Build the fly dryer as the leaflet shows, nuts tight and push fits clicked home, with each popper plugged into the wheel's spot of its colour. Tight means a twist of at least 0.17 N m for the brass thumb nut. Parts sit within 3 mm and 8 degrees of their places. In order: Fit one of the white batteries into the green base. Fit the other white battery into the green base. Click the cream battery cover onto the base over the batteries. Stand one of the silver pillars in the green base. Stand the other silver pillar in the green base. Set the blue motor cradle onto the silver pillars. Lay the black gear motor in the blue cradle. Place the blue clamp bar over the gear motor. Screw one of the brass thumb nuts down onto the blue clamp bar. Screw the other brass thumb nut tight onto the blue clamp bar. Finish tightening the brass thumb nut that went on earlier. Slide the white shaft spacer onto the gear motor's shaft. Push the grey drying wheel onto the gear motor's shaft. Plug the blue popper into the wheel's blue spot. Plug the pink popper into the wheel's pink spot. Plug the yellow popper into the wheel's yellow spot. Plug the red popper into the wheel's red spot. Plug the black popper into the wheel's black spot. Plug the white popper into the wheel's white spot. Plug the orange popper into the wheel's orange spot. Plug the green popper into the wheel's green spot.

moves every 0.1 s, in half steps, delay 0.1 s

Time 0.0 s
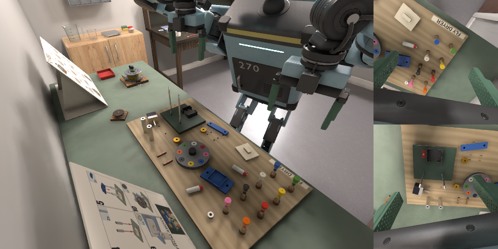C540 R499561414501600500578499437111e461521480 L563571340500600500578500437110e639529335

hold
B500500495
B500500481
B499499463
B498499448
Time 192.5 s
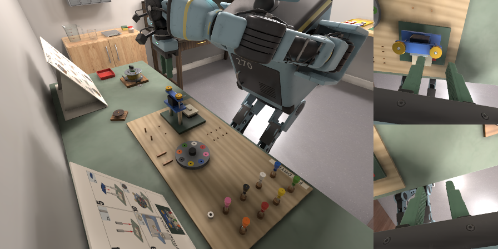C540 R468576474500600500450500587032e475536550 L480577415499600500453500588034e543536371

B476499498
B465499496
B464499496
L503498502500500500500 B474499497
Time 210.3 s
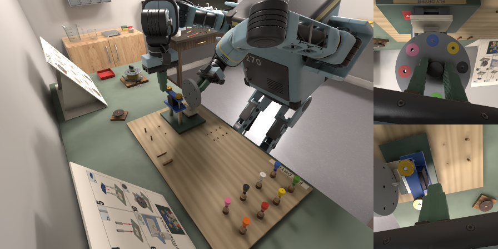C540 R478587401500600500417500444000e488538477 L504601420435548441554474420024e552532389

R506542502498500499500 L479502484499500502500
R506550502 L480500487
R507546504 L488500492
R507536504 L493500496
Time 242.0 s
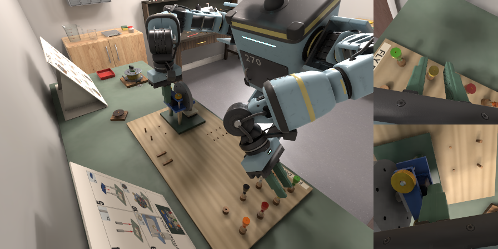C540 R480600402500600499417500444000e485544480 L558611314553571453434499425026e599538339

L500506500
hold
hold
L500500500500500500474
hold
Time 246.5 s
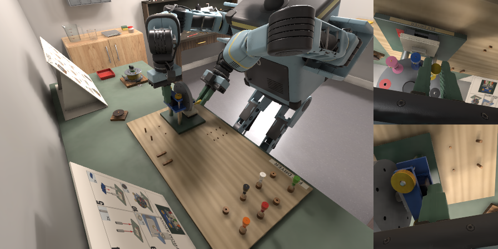C540 R480600402500600499417500444000e485544480 L509609414441571460556500417014e561533371

L492500495e501498503
L493500496499500502500e500500500
hold
L498500499
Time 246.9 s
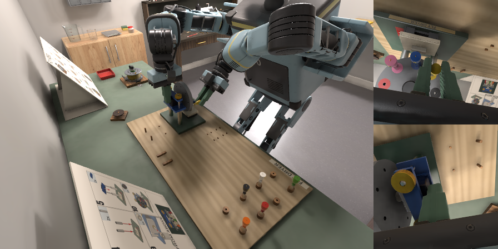C540 R480600402500600499417500444000e485544480 L508609414441570460556500417014e561532371

hold
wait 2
L495500497
R502500501 L492500495
R503500502 L490500494
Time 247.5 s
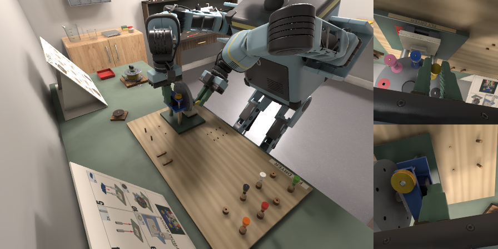C540 R480600402500600499417500444000e485544480 L507609413441570460556500417014e561532371

R505500503 L489500491
L486500489
R507500504 L484498488
hold
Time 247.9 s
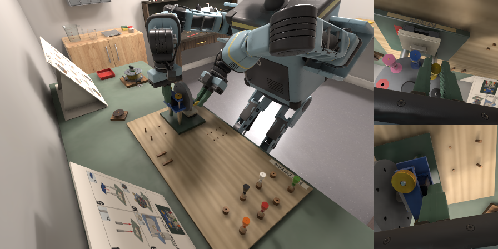C540 R480600402500600499417499444000e485544480 L507609413442571461556500417015e561532370

hold
hold
R503500502 L492498495
R500500500 L495498497
L500498500
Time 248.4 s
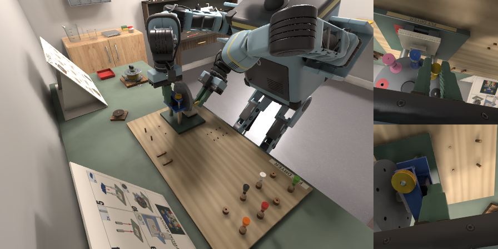C540 R480600402500600499417499444000e485544480 L506609412442571460556500417014e561533370

L503500502
L505500503
hold
hold
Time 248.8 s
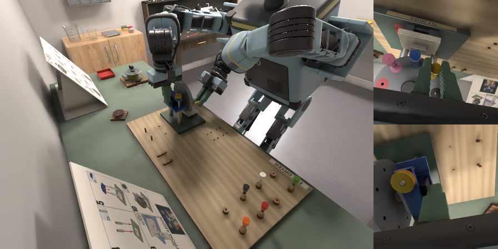C540 R480600402500600499417500444000e485544480 L506609412441570460556500417014e561533370

hold
hold
L505500503501500498511
hold
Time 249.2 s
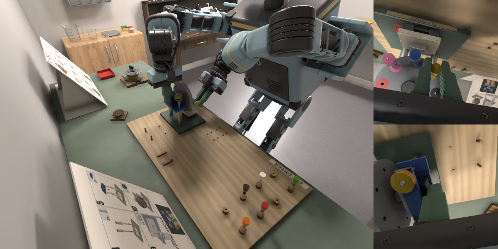C540 R480600402501600499417500444000e485544480 L507609413441570460556500417017e561533371

hold
hold
L510490506
L528474520498500499500e502476511
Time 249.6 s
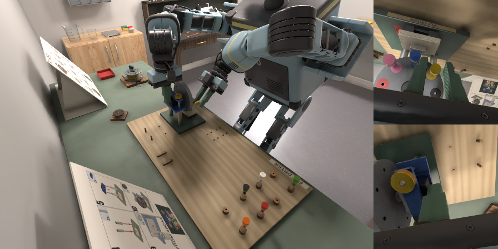C540 R480600402500600499417500444000e485544480 L507609413441570460556500417025e561533371

L540460526497502493500e506464516
L542454524496504488500e511462512
L535462508495506482500
L529476481496506476500
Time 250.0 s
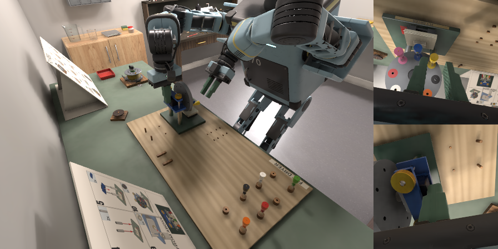C540 R480600402500600499417500444000e485544480 L516600418445573460554494416025e563526373

L523490449495508471500
L522498421494512465500
L523502401494514461500e565498432
L526502389494514458500e570498435
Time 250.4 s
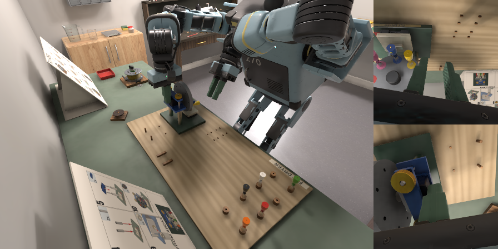C540 R480600402500600499417500444000e485544480 L521598405461583460544479413025e572523364

L528502385495516456500e568504442
L529502383497518453500e563510450
L529502383497518453500
L529500383499518454500
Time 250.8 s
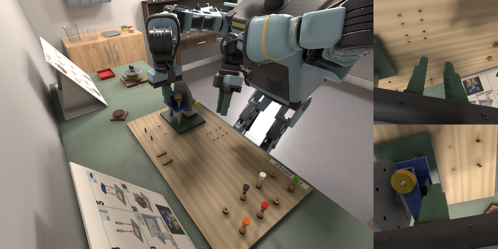C540 R480600402500600499417500444000e485544480 L527599379486591461523465409025e587524350

L528500382501520453500
L528500382503520454500e524514482
L529498383503518454500e514508490
L529496383505518456500
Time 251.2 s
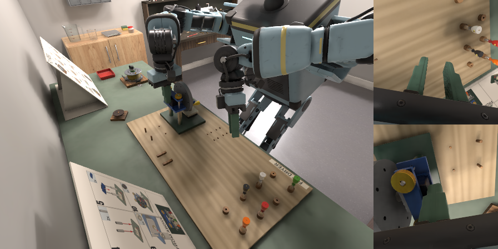C540 R480600402500600499417500444000e485544480 L533599352513592463497463407025e595528344

L527496384507520455500
L528496382509520453500
L527496387509518456500e473520504
L526496389511516457500e465520511
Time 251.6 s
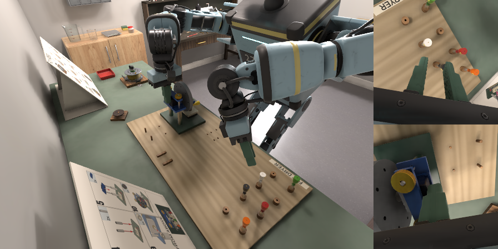C540 R480600402500600499417500444000e485544480 L540598327539586466473476407025e595532342

L521498404510514462500
L516508427509512468500
L510522454507512471500
L507534478505510477500
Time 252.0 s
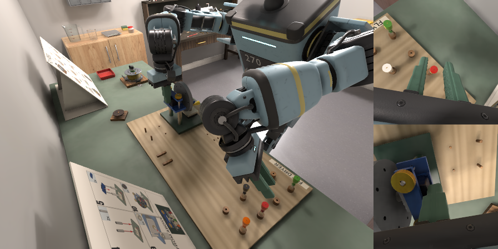C540 R480600402500600499417500444000e485544480 L545599308558576469460494409025e587539344

L502530494504506486500
L499514497502502494500
L500504500499502497500
hold
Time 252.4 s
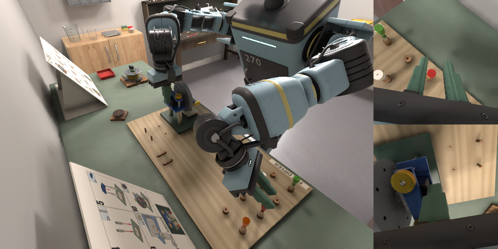C540 R480600402500600499417500444000e485544480 L545604306563571469456500410025e581545346

hold
L499520502
L499540502499500502500
L499544502
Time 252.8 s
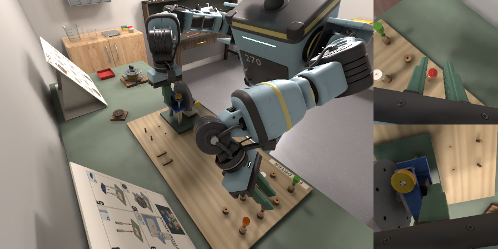C540 R480600402500600499417500444000e485544480 L545607306564571469456500410025e581546346

L502536501
L502520501
hold
hold
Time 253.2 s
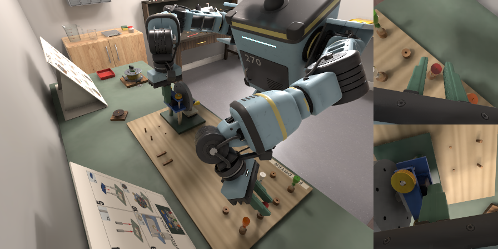C540 R480600402500600499417500444000e485544480 L545613306563571469456500410025e581550346

L500500500500500500475
hold
hold
hold
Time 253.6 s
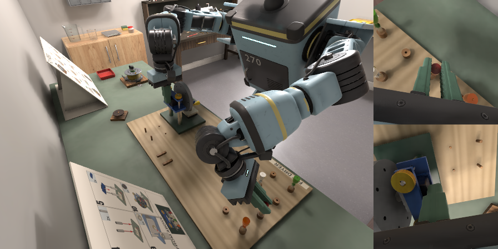C540 R480600402500600499417500444000e485544480 L545613306563571469456500410015e580550346

L500494500
L500470500e502474504
L499440502500498504500
L494420506497496512500
L495414511495492518500
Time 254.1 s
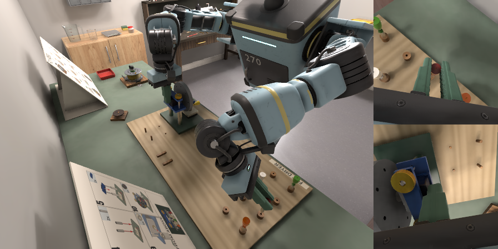C540 R480600402500600499417500444000e485544480 L545607306562572469456499410014e582545346

L491414525494490525500
L485422542493488529500
L479440567491486532500e542446501
L472458589491484537500e537454502
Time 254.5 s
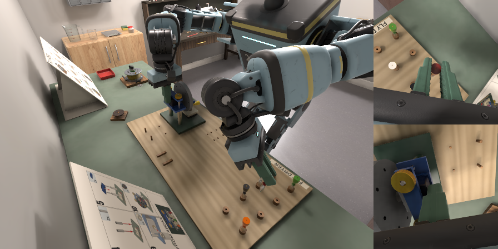C540 R480600402500600499417500444000e485544480 L543588312551580469464487408014e590533344

L470472599493484536500e529466502
L469482604496484536500e524472503
L469490608498484537500e517478504
L468496610498484537500e507480507
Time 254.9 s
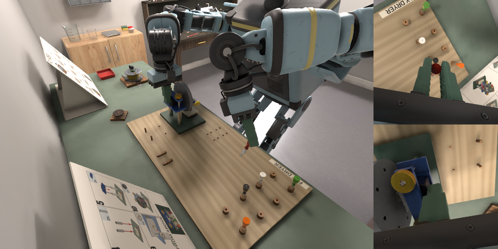C540 R480600402500600499417500444000e485544480 L536581333531590468480473406014e597524345

L466498609498482537500e498482511
L466500609501482536500e491482513
L466500613501484536500
L465502618502484537500e474502512
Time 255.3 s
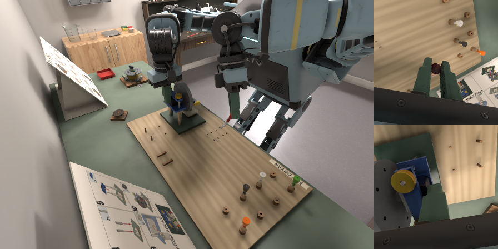C540 R480600402500600499417500444000e485544480 L530580357509595469501468405014e597520347

L464502619504482538500
L463502617505482537500
L466500613506482535500
L467500612508484536500e460480541
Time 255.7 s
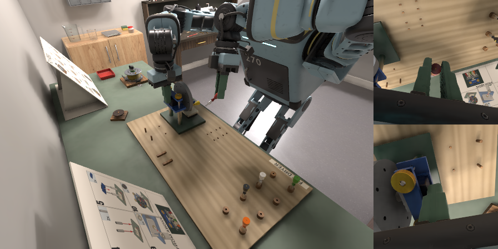C540 R480600402500600499417500444000e485544480 L522580383486594470522473406014e590518352

L467504607508484536500e454494539
L467506607508484536500e444508540
L467510607511484535500
L468514605512486536500
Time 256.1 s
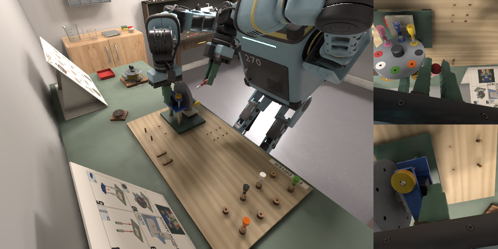C540 R480600402500600499417500444000e485544480 L515581407465589471539486409014e579517361

L472530599512486536500
L475544588512486536500
L473558564513486535500e448528552
L472566537514488530500e458538532
